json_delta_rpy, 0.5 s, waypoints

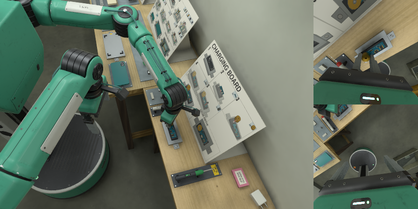R 480 -145 296, 0 0 -100, 0 -100 0, 110. L 700 -9 42, -1 1 -100, -41 -91 0, 25. Base. Camera 689 -462 876, -6 54 -84, 99 13 2

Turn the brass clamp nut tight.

{"right": {"position": {"x": 0.0, "y": 0.1, "z": 0.1}, "rotation": {"roll": -0.1, "pitch": -0.1, "yaw": 0.0}}, "left": {"position": {"x": 0.9, "y": 0.7, "z": 0.7}, "rotation": {"roll": -0.2, "pitch": -0.1, "yaw": 6.8}, "grip": 0.36}, "base": {"forward": 0.2, "left": -0.1, "turn_left": 0.0}}
